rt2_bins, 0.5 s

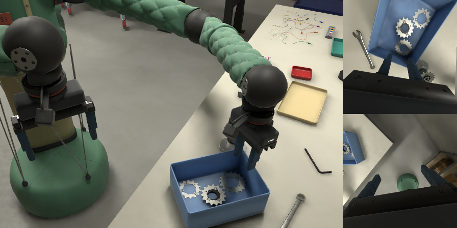R 888 -8 243, 0 0 -100, 0 -100 0, 110. L 999 373 110, -1 -5 -100, -100 1 1, 40. Camera 1383 -39 690, -67 37 -64, 48 88 1

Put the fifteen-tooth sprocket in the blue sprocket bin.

0 128 128 128 128 128 128 0 135 122 125 135 128 111 189
